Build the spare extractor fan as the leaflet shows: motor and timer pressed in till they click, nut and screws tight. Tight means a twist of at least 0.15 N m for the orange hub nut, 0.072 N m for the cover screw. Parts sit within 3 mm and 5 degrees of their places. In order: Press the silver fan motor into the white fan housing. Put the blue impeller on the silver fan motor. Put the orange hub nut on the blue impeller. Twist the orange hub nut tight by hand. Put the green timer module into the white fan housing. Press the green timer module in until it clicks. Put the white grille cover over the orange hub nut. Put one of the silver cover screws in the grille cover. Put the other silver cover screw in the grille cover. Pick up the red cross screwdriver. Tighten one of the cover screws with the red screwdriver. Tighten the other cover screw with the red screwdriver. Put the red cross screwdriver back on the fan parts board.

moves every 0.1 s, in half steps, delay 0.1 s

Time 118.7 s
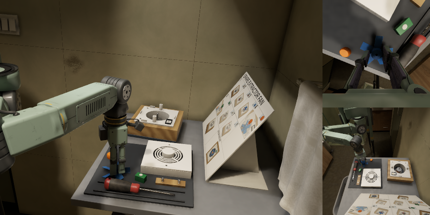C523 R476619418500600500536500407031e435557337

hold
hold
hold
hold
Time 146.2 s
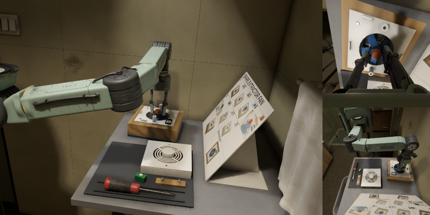C523 R507605499500600500596500527035e482557413

R500500500500374500500
R500500500500374500500
R500500500500374500500
R500502500500374500500
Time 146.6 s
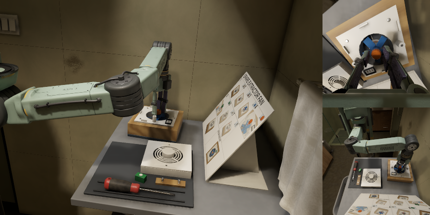C523 R506605499500600500538500592035e483560413

R502500501500376500500
R502500501501374498500e499492498
R500500500501396498485
R501500498500442500500e498486499
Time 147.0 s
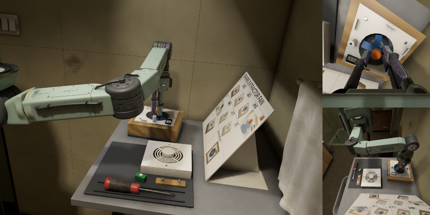C523 R507605499500600500453500588035e483560413

R500500500500478500500
hold
R500500500500500500492
hold
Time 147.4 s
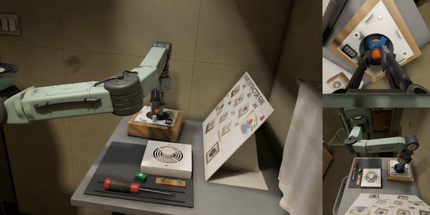C523 R507605499500600500438500579025e483559413

R500500500500520500500
R500500500500566500504
R500500500500604500500
R500500500500624500500
